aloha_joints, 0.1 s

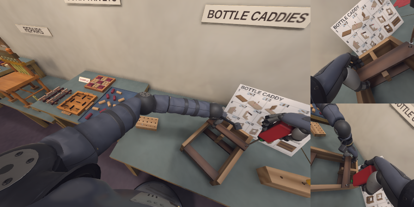R joints 72 91 -68 122 92 -50 -2, 461 -335 298, 11 3 -99, 83 54 11, 32, tips -5 22 121, 23 65 124, 6 73 125, -12 73 122, -27 68 109. L joints 73 -6 -94 65 45 -49 55, 569 -210 128, 1 -11 -99, -84 54 -7, 54, tips 15 -12 124, 21 -81 126, 4 -81 125, -13 -82 122, -28 -84 109. Torso joints 761. Base. Head 20 47. Camera 125 27 672, 64 23 -73, 34 -94 0
[1.268, -0.111, -1.634, 1.137, 0.793, -0.859, 0.960, 0.57, 0.015, -0.012, 0.124, 0.021, -0.081, 0.126, 0.004, -0.081, 0.125, -0.013, -0.082, 0.122, -0.028, -0.084, 0.109, 1.253, 1.581, -1.189, 2.128, 1.601, -0.867, -0.034, 0.33, -0.005, 0.022, 0.121, 0.023, 0.065, 0.124, 0.006, 0.073, 0.125, -0.012, 0.073, 0.122, -0.027, 0.068, 0.109, 0.761, 0.000, 0.000, 0.000, 0.346, 0.820]

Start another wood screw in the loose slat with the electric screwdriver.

[1.269, -0.109, -1.634, 1.142, 0.791, -0.861, 0.964, 0.57, 0.015, -0.012, 0.124, 0.021, -0.082, 0.126, 0.004, -0.082, 0.125, -0.013, -0.082, 0.122, -0.028, -0.084, 0.109, 1.268, 1.581, -1.169, 2.130, 1.615, -0.903, -0.023, 0.19, 0.013, 0.055, 0.112, 0.021, 0.050, 0.119, 0.005, 0.060, 0.120, -0.011, 0.070, 0.121, -0.027, 0.069, 0.109, 0.761, 0.000, 0.000, 0.000, 0.346, 0.820]
